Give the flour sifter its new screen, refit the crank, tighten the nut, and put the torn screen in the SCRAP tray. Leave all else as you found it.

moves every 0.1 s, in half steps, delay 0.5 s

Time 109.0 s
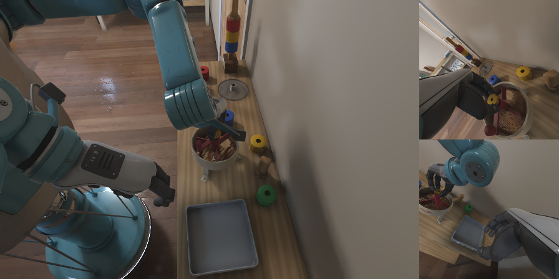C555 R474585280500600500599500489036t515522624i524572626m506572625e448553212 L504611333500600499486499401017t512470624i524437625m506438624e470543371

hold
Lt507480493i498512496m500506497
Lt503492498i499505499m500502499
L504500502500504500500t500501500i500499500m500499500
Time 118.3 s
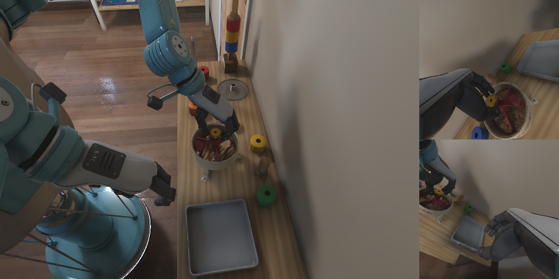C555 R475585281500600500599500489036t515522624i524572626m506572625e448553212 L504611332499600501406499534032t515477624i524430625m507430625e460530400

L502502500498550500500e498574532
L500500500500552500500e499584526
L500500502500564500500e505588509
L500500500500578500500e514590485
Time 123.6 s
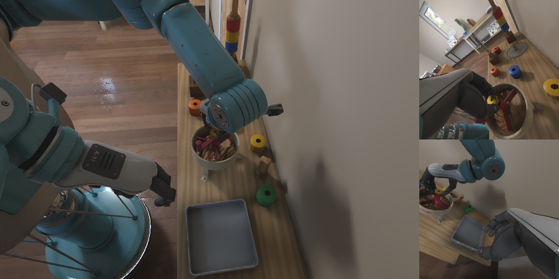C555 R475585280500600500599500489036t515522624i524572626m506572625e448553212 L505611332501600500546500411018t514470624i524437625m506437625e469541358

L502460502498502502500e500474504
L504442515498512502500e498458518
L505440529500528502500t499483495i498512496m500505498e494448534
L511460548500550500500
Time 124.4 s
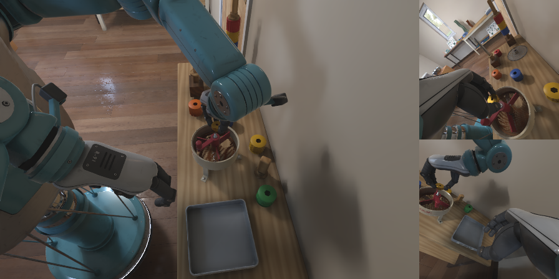C555 R475585280500600500599500489036t515522624i524572626m506572625e448553212 L505603334501600499543499410017t519470624i524436625m506439624e469536360

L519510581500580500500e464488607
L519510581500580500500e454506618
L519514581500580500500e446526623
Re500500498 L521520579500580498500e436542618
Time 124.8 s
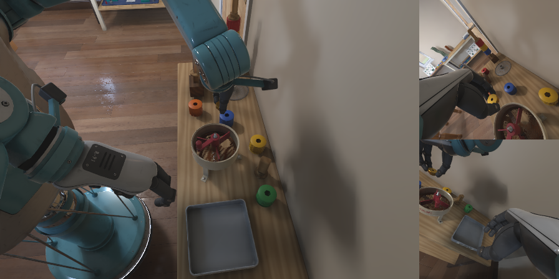C555 R475585281500600500599500489036t515522624i524572626m506572625e448553212 L508598346500600499500499400018t517470624i524437625m506438624e467528375

L519530577500578498500e434550603
L517550566500566500500t500477492i497515495e440556582
L514570554500552500500
L508586533500530500500
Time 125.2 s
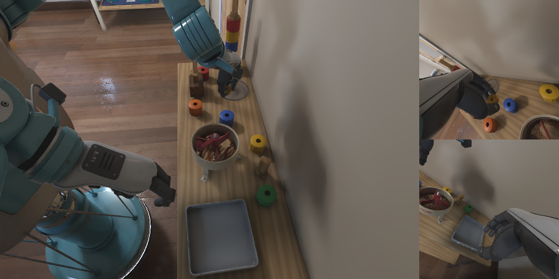C555 R475585280500600500599500489036t515522624i524572626m506572625e448553212 L513601363499600499444499417018t517470624i524436625m505438624e459526398

L504594515500514500500
L502596502
L500592500e513552489
L500574500e511544489
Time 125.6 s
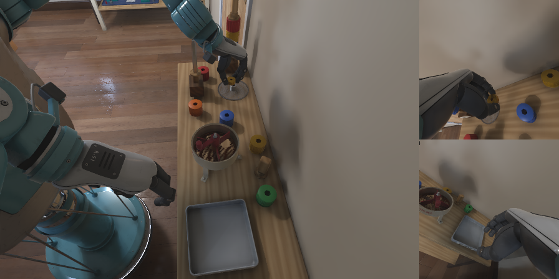C555 R475585281500600500599500489036t515522624i524572626m506572625e448553212 L517607379499600499409499458018t516470624i524436625m505438625e447536420

L500554500
L500536500
L498530500t500484495i498511496m501506498
L500518500t500485495
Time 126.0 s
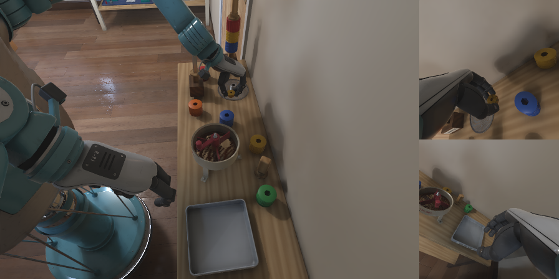C555 R475585280500600500599500489036t515522624i524572626m506572625e448553212 L518626383499600500404499473018t515470624i524436625m505437625e446545421

hold
Lt501484495
hold
Lt501488497i498508498m500504499
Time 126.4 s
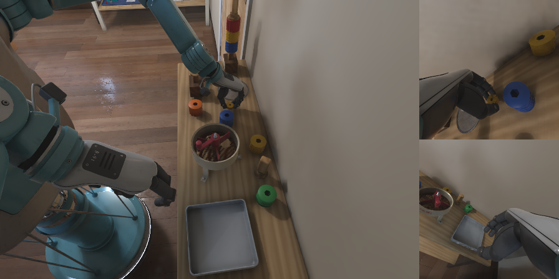C555 R475585280500600500599500489036t515522624i524572626m506572625e448553212 L518639383499600500404499472018t515470624i524436625m505437625e448552419

Lt500496499i499503499m500501499
Lt500501500i500499500m500499500
Lt500501500i500499500m500499500
Lt500501500i500498500m500498500
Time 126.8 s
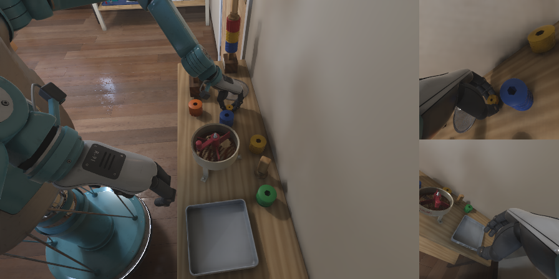C555 R475585281500600500599500489036t515522624i524572626m506572625e448553212 L518641383499600500404499472018t514471624i524437625m506437625e449554419

Lt500502500i500498500m500497500
Lt500505500i500494500m500493500
Lt501506500i500494500m500493500
Lt501504500
hold
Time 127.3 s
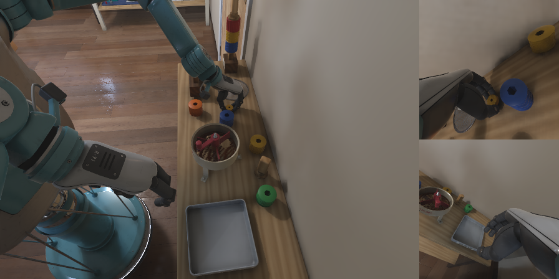C555 R475585280500600500599500489036t515522624i524572626m506572625e448553212 L518641383499600500404499472022t514473624i524435625m506436625e449554419

L500496500
L500480500
L500460500
L500436500
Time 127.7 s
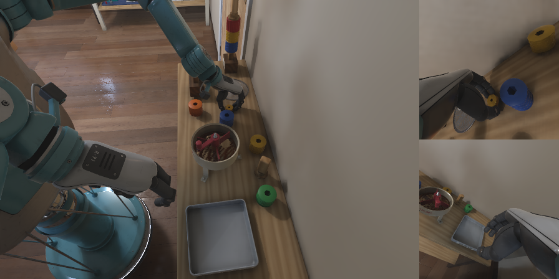C555 R475585280500600500599500489036t515522624i524572626m506572625e448553212 L518641383499600500404499472032t514477624i524430625m506430625e449554419

L500416500e484460516
L500408500e482456516
L500408496500502500500e485460512
L498412486500508500500e485468512
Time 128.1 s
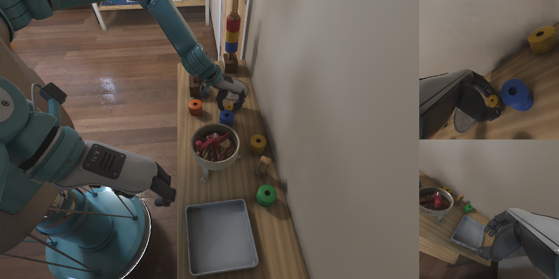C555 R475585280500600500599500489036t515522624i524572626m506572625e448553212 L518640383499600500404499472036t515479624i524428625m506428625e448553419

L491416469500518500500e485468510
L484430444500534500500e494472501
L479444419500548500500
L475464401500558502500
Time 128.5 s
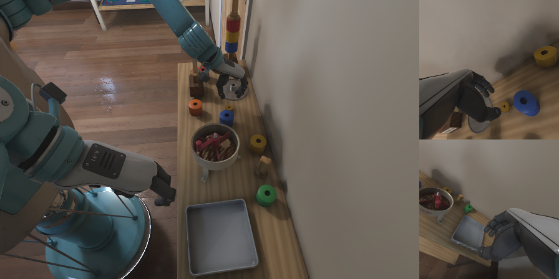C555 R475585281500600500599500489036t515522624i524572626m506572625e448553212 L518623383499600500404499472036t515479624i524428625m506427625e445546423

L476476395500562502500
L474482392500564500500e525486475
L472482392500564500500e530482467
L472486392500564500500e532486463
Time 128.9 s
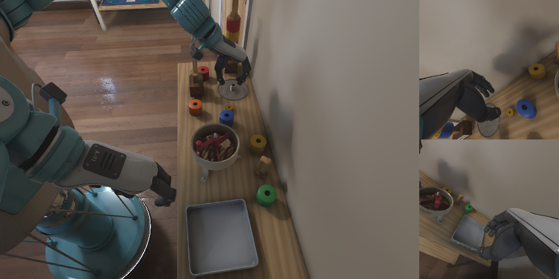C555 R475585281500600500599500489036t515522624i524572626m506572625e448553212 L516606377500600499401500486036t515479624i524428625m506427625e442539425

L475498399498560500500e535494460
L480534425498544500500e532510463
L489570456500526502500e527530473
L496582483500512502500e518538486
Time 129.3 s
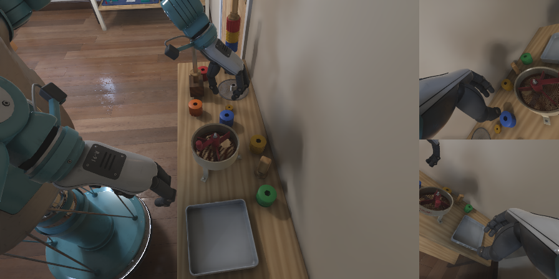C555 R475585280500600500599500489036t515522624i524572626m506572625e448553212 L511600355499600500404499530036t515479624i524428625m506427625e446536421

L498572496e511532491
L500556500
L500540500
L500522500
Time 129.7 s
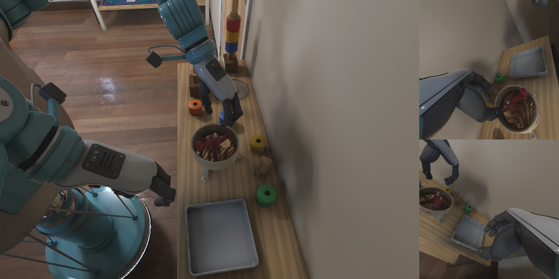C555 R475585280500600500599500489036t515522624i524572626m506572625e448553212 L505601335500600501424499566036t515479624i524428625m506427625e453535412

hold
L500500500
hold
Lt500497500i500502500m501502500
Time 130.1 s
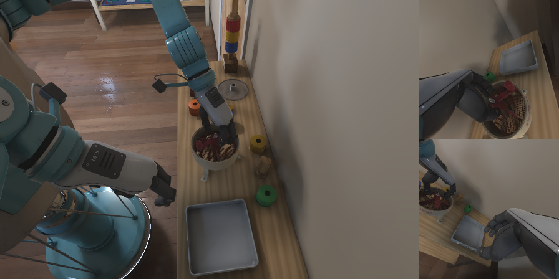C555 R475585281500600500599500489036t515522624i524572626m506572625e448553212 L505616332499600501428499570036t515479624i524428625m506427625e456541409

Lt500492500i500508500m501508500
Lt500488500i500511500m500511500
Lt500489500i500512500m500512500
Lt500499500i499505500m500505500
Lt501499500i499501500m500501500
Lt501491497i499503498m499503498
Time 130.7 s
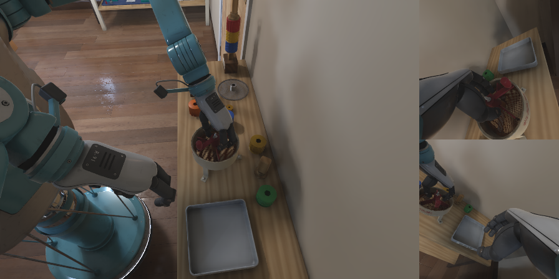C555 R475585281500600500599500489036t515522624i524572626m506572625e448553212 L505618332499600501428499569035t515478624i524429625m506428625e457543409

Lt502484495i499506498m499506497
L500498500t502480493i499509497m499508496
L500480500
L500460500t501482494m500509496
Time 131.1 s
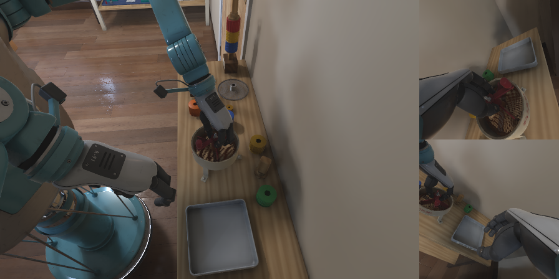C555 R475585281500600500599500489036t515522624i524572626m506572625e448553212 L505618332499600501428499569017t514471625i524439626m507438626e457543409

L502436500
L502420500
L499412506500496500500e482454514
L494418515500490500500e478460520
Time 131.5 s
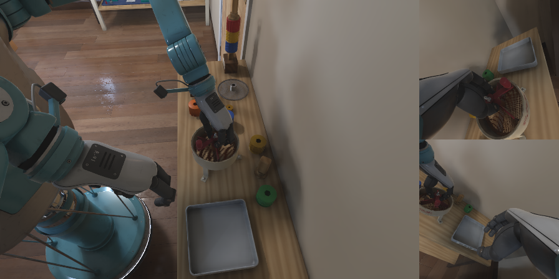C555 R475585281500600500599500489036t515522624i524572626m506572625e448553212 L505618332499600501428499569015t515469624i524440625m506438625e457543409

L489452547500472500500e466480536
L481492576500454500500e454500553
L477520596500442500500e450512555
L477536598500440500500
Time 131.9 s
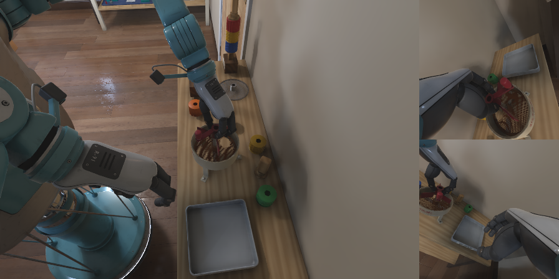C555 R475585280500600500599500489036t515522624i524572626m506572625e448553212 L505606333499600501428499569015t515469624i524440625m506438625e455538411

L477550592500444500500
L479562582500450500500
L485576561500462500500
L492588537502476500500
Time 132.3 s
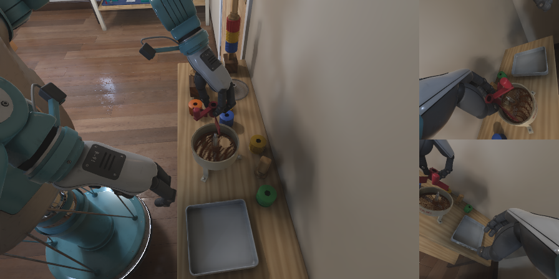C555 R475585280500600500599500489036t515522624i524572626m506572625e448553212 L503596342499600500416499554015t515469624i524440625m506438625e448533418

L496594518502488500500e515530492
L497590506e520528486
L500572500e517526488
L500554500e513522489
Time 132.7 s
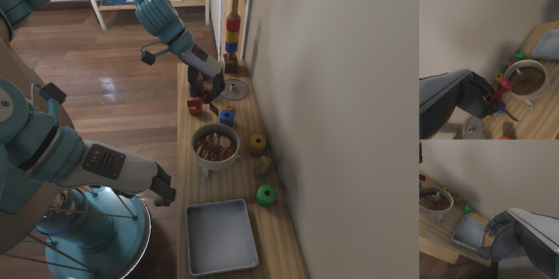C555 R475585281500600500599500489036t515522624i524572626m506572625e448553212 L498606361500600499401500516015t515469624i524440625m506438625e438540428

L500540500
L500530498
L500518498
Lt500483495
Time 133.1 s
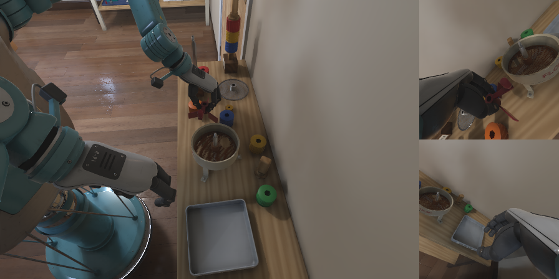C555 R475585280500600500599500489036t515522624i524572626m506572625e448553212 L497625366500600500400500505015t515469624i524440625m506438625e440547427

hold
hold
Lt500491498i499504499m500504499
Lt501500500i500499500m500501500
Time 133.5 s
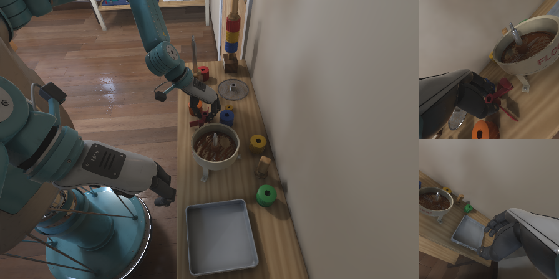C555 R475585281500600500599500489036t515522624i524572626m506572625e448553212 L497634366500600500400500505015t515469624i524440625m506438625e442551425

Lt501501500m500499500
Lt501501500i500498500m500498500
Lt500501500i500498500
Lt500502500i500497500m500497500
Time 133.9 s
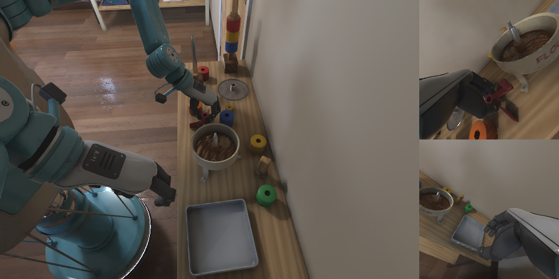C555 R475585280500600500599500489036t515522624i524572626m506572625e448553212 L497635366500600500400500505016t514470624i524440625m506438625e443551425

Lt500508500i500490500m500492500
hold
Lt500504500
Li499498500m500498500
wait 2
R503502508500498500500e504492504 L500490500
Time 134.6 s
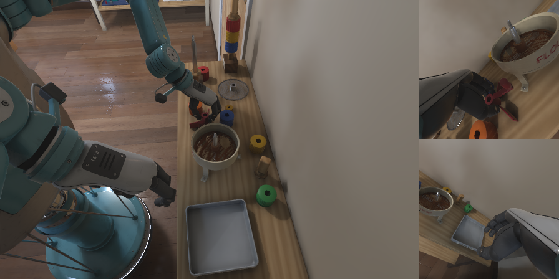C555 R475585280500600500599500489036t515522624i524572626m506572625e448553212 L497635366500600500400500505026t515474624i525434625m506433625e443551425

R512508521500494500500e507480511 L500474500
R525516543500490500500e513468526 L500452502
R537522563500486500500e519470542 L500432500
R544526577500482500500 L509434513500490500500
R549530586500478500500 L522458537500470500500
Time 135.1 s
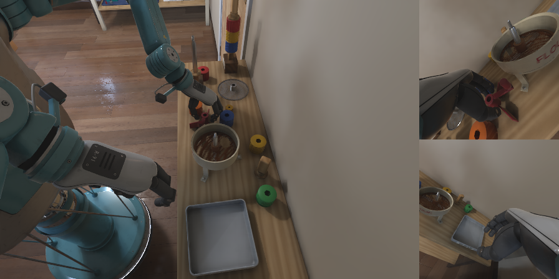C555 R475585280500600500599500489036t515522624i524572626m506572625e448553212 L497635366500600500400500505035t515478624i524428625m506428625e443551425

R550532588500478500500 L537486561500450500500
R552532590502478498500 L548508576500436500500e513498491
R550532590502478498500 L553518584500430500500
R550532588502478498500 L554520589500428500500
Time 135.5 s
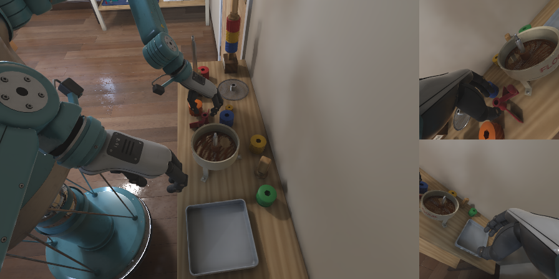C555 R480588289500600500600500496036t515522624i524572626m506572625e451548217 L497625366500600500400500505035t515478624i524428625m506428625e440547427

R549530586502478498500 L554522589502426500500
R547528584502480498500 L554524589502426500500
R540524571500484498500 L551522580502432500500e539510462
R528520552500488498500 L544518571500440498500e537510462
